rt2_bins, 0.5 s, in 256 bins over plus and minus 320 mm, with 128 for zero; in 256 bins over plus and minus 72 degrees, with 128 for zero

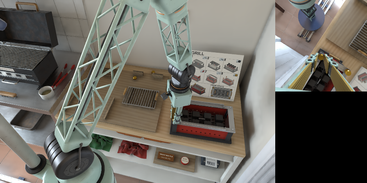R 490 -274 145, 0 0 -100, 83 56 0, 26. Base. Camera -176 -402 1054, 61 32 -72, 41 -91 -5

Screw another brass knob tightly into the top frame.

0 128 128 128 128 128 50 255 128 128 128
